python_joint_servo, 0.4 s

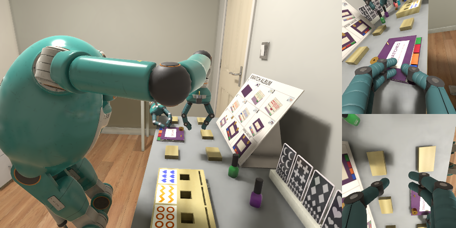R joints 95 57 -60 104 -91 97 79, 490 -141 116, 0 -1 -100, -98 19 0, 36, tips 0 -27 145, 12 26 147, -12 26 146. L joints 31 69 -34 125 -81 26 -161, 399 100 28, 27 -86 -43, -93 -11 -36, 7, tips 0 13 145, 12 -12 146, -12 -12 146. Torso joints 421. Base. Camera 294 -836 388, 13 94 -31, 99 -13 3
right.servo_j([1.665, 0.987, -1.052, 1.810, -1.590, 1.700, 1.373])
right.gripper.move(0.036)
right.move_thumb(0.000, -0.027, 0.145)
right.move_index(0.012, 0.026, 0.147)
right.move_middle(-0.012, 0.026, 0.146)
left.servo_j([0.538, 1.206, -0.600, 2.182, -1.410, 0.451, -2.806])
left.gripper.move(0.007)
left.move_thumb(0.000, 0.013, 0.145)
left.move_index(0.012, -0.012, 0.146)
left.move_middle(-0.012, -0.012, 0.146)
torso.move(0.421)
base.move(0.000, 0.000, 0.000)

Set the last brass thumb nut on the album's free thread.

right.servo_j([1.557, 1.237, -0.992, 1.810, -1.552, 1.665, 0.966])
right.move_index(0.012, 0.026, 0.146)
left.servo_j([0.541, 1.201, -0.615, 2.172, -1.426, 0.457, -2.799])
left.gripper.move(0.013)
left.move_thumb(0.000, 0.021, 0.148)
left.move_index(0.012, -0.012, 0.147)
left.move_middle(-0.012, -0.008, 0.146)
